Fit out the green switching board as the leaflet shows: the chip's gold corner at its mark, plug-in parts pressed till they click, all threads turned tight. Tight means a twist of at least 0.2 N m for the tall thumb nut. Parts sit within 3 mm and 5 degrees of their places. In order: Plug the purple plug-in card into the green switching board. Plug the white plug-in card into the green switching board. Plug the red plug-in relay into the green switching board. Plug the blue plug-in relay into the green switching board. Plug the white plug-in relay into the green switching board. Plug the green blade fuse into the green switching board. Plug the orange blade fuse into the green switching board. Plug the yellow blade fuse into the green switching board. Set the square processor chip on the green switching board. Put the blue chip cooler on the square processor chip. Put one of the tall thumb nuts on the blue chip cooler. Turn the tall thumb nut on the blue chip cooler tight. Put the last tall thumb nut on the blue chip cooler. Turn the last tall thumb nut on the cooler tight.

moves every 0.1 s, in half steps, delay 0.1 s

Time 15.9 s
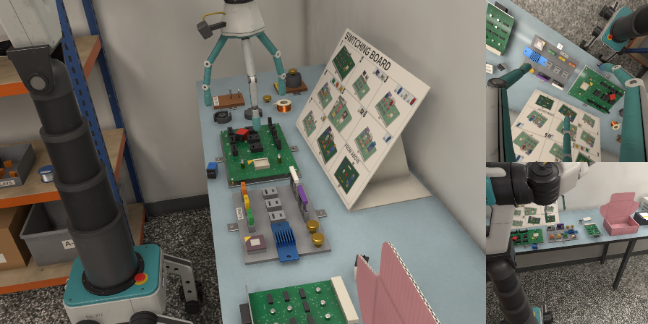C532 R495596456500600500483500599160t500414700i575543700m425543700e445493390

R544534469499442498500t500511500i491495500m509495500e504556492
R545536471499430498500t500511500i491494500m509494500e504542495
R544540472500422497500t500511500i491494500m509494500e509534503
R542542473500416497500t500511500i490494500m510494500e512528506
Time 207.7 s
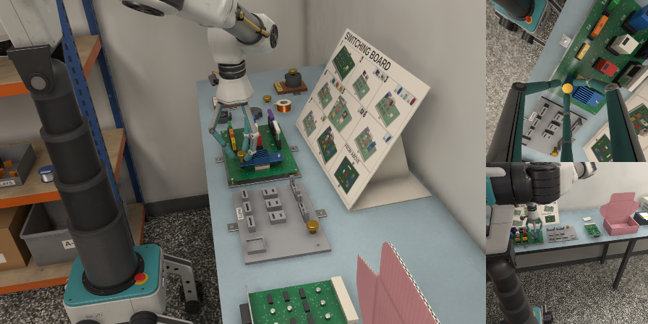C532 R486642487500600500596500526029t500480699i518511700m482510700e466523413

R498498501500398500500
R497498502500432500500t500505500i495497500m505498500
Rt500502499i497498499m502499499
R497498502500484500500t500507497i492493496m509496497
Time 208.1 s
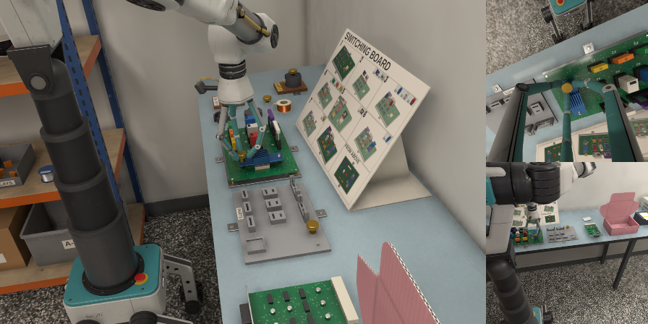C532 R486642487500600500567500575022t500483700i514510700m484508700e467521414

Rt500512496i486489494m515492494
Rt500515495i483487493m519491493
hold
R497496502499504498500
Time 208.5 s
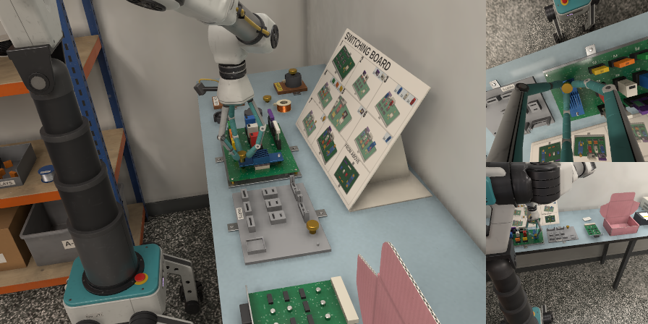C532 R486642487500600500565500576020t500484699i513509700m486508699e467521414

R497496502499520498500i484487493
R497496502500542500500
R498496501500578500500e497504495
R497496502500610500500
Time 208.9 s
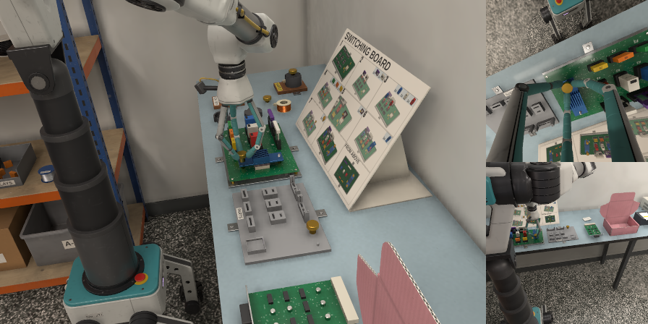C532 R486642487500600500575500566019t500484699i514508700m486509699e467522414

R497496502500632500500
R497496502500642500500
R497496502500646500500e493512490
R497496502500646500500i482489492m516489493
